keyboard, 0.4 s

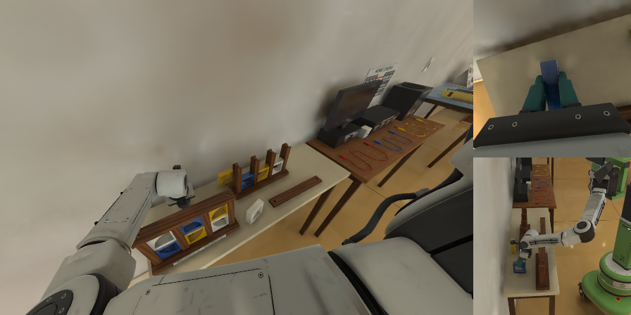R -221 568 376, -16 93 34, 90 0 43, 26. Base. Head -60 41. Camera 643, 0 66 75, 100 0 0

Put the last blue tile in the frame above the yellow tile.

> d4 r32 w1 x24
